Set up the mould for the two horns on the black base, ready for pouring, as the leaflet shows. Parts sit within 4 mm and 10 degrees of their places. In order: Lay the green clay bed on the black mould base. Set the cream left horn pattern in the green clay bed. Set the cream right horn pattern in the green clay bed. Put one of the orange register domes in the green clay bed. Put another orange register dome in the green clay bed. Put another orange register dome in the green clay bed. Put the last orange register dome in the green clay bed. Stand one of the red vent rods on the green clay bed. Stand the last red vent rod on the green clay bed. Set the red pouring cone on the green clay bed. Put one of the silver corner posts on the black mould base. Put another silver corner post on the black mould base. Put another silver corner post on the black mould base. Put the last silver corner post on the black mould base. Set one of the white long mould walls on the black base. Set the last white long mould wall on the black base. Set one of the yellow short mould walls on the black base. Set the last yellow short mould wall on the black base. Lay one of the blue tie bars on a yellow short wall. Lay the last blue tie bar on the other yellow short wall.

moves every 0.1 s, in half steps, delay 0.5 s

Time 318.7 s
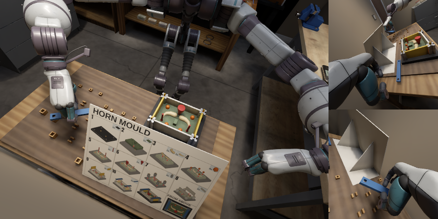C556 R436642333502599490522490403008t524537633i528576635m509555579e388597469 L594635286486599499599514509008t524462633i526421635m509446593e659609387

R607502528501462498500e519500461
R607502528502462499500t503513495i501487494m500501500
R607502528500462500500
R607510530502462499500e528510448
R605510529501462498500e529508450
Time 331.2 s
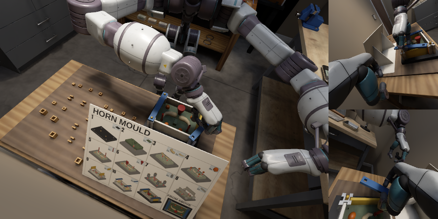C556 R556644327507599492569489429008t524537633i526576635m509556579e438590410 L593635286486599499599514509008t524462633i526421635m509446593e659609387

R497512511500484500500
R498508507500492500500
R501502502
R500500500502500499500t502514494i502488495m500500499
hold
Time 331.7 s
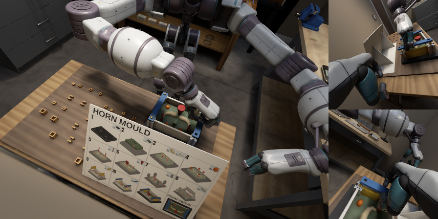C556 R555646334509599495589489456008t524537633i526576635m509556579e434599411 L593635286486599499599514509008t524462633i526421635m509446593e659609387

R500500500
hold
hold
R502500499502502501500
R504502499505504503500e507488496
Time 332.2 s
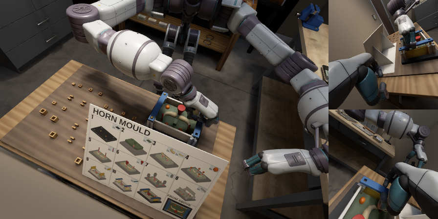C556 R555647335510599496591489459008t524537633i526576636m509556579e434601411 L593635286486599499599514509008t524462633i526421635m509446593e659609387

R506504498506506500500
R504504499
R500504500
R500506500
R500510500
R500510500
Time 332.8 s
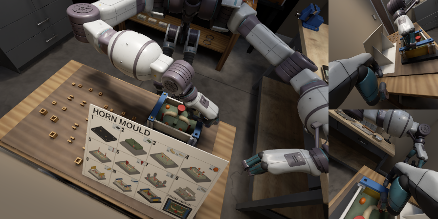C556 R555647334509600498590491456008t524537633i526576636m509556578e436599411 L593635286487599499599514509008t524462633i526421635m509446593e659610387

R500510500
R501510502
R501510502
R500510500
R500508500
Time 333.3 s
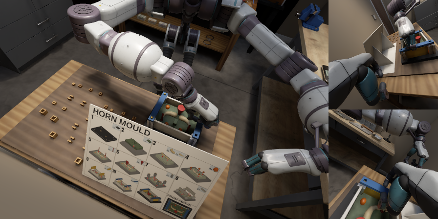C556 R556649334509600499589491456008t524537633i526576636m509556578e436600411 L593635286487599499599514509008t524462633i526421635m509446593e659609387

hold
R500500500
hold
hold
hold
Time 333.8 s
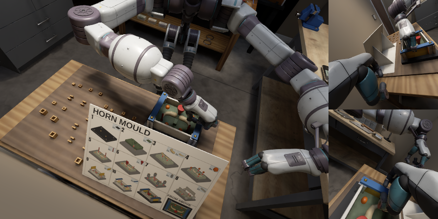C556 R556652334509600499589491456008t524537633i526576636m509556578e435602411 L593635286487599499599514509008t524462633i526421635m509446593e659609387

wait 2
Rt502510496i502491496
Rt500503499i500497499
Rt500499500i500501500
hold
Rt500499500i500501500
Rt500499500i500501500
Rt500496500i499504500
Rt500493500i499508499m500499505
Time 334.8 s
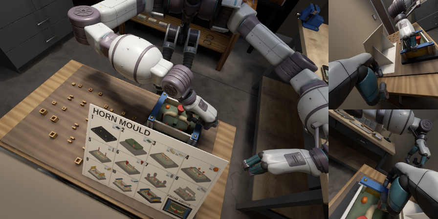C556 R556652334509600499589491456010t524536633i526577636m509556578e435602411 L593635286487599499599514509008t524462633i526421635m509446593e659609387

Rt500494500m500498509
Rt500499500i499504500m500499511
R500494500t500503500
R498470501i500499500m500501506
R495440504
R483412513e488456510
R471400521t501497500i500503500m500500501e477446520
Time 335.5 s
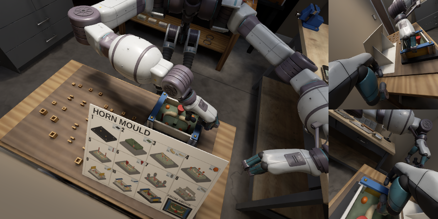C556 R556652334509600499589491456020t524529633i525585635m509554585e435602411 L593635286487599499599514509008t524462633i526421635m509446593e659609387

R454400533t500493500i499506500e463452530
R440414543t500490502i499509502e451464540
R426432552t497489508i497510507e437474553
R415448559t497489514i497509512e431482561
R408466563t497491515i497511516e425498569
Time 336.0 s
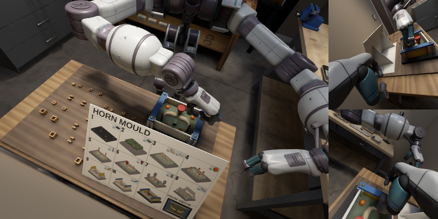C556 R552636337509600498589491456017t524532633i525585635m509555592e433594413 L594635286486599499599514509008t524462633i526421635m509446593e659610387

R407478566t502489512i499507511e425502575
R405490566t502490507i500510507e424508581
R404498569t502490503i500511502e429510584
R404502569t502488501i500513501e431514590
R405504566t502488500i500512500e434520593
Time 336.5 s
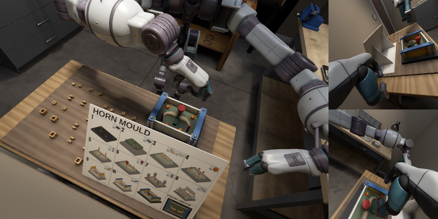C556 R534619351509600498589491456041t521516646i522600648m509554593e416588427 L593635286486599499599514509008t524462633i526421635m509446593e659610387

R405506566t498488500i500511500e439522596
R405510566t497488499i500510499e447520595
R410510563t497491498i500507498e454514596
R421514557
R443518540
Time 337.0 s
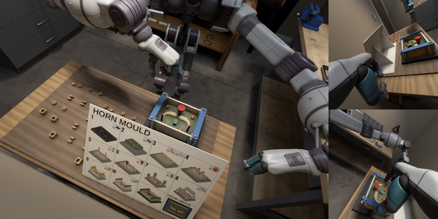C556 R510617368510600498589490456067t524499654i521618655m509554593e398591450 L593635286486599499599514509008t524462633i526421635m509446593e659609387

R465520523t500499500
R484514509
hold
hold
hold
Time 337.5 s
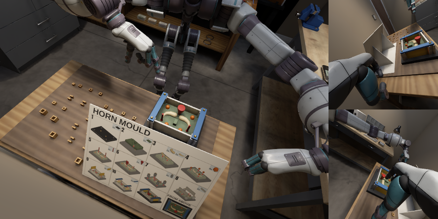C556 R489620384510600498589490456084t521487652i521629653m509554593e387596473 L593635286486599499599514509008t524462633i526421635m509446593e659609387

hold
hold
hold
hold
hold
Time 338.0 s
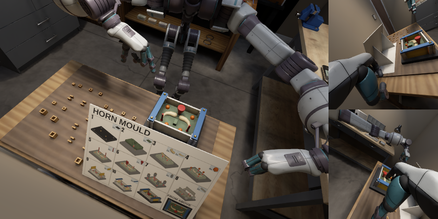C556 R487622385509600499589491456085t521486652i521629653m509554593e386597476 L594635286486599499599514509008t524462633i526421635m509446593e659609387

hold
hold
hold
hold
hold
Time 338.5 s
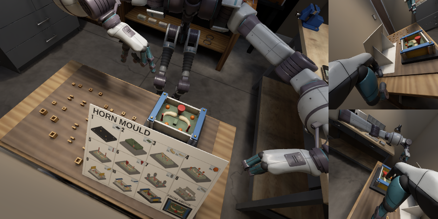C556 R487622385509600499589491456085t521486652i521629653m509554593e386597476 L593635286487599499599514509008t524462633i526421635m509446593e659609387

hold
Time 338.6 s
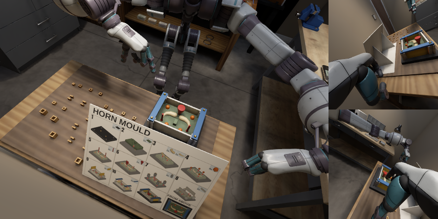C556 R487622385509600499589491456085t521486652i521629653m509554593e386597476 L593635286487599499599514509008t524462633i526421635m509446593e659609387

hold
hold
hold
hold
hold
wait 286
done
